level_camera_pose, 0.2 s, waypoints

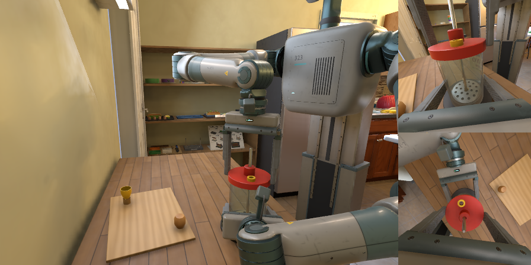R 135 240 536, 1 100 0, -89 0 46, 113. L 136 352 541, 14 31 94, 99 0 -14, 102. Camera 408, 0 23 97, 100 0 0
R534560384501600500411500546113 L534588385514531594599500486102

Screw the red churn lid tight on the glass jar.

R534560384500600501453499588093 L534588385513531594599500486083
